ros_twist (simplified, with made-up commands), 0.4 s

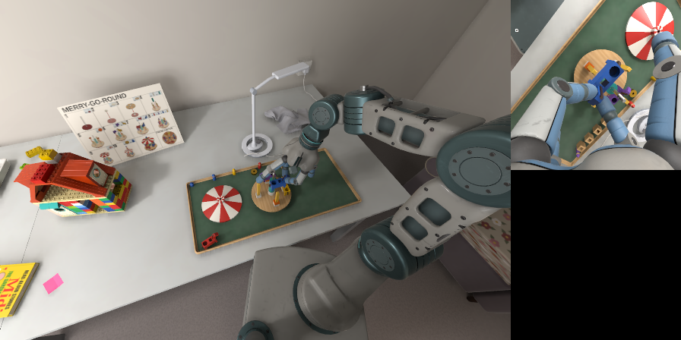R 380 118 976, -9 23 -97, 91 41 1, 4, tips 0 -11 156, 99 0 155, 0 13 156, -98 0 156. Base. Head 8 55. Camera 12 173 1525, 57 8 -82, 14 -99 0

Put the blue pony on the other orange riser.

twist: {linear: {x: -0.001, y: -0.003, z: -0.099}, angular: {x: 0.04, y: 0.01, z: -0.02}}
gripper: {position: 0.000}
thumb: {thumb_x: 0.000, thumb_y: 0.000, thumb_z: 0.000}
index: {index_x: 0.000, index_y: 0.000, index_z: 0.000}
middle: {middle_x: 0.000, middle_y: 0.000, middle_z: 0.000}
ring: {ring_x: 0.000, ring_y: 0.000, ring_z: 0.000}
cmd_vel: {linear: {x: 0.000, y: 0.000}, angular: {z: 0.000}}
head: {pan: 0.00, tilt: 0.00}
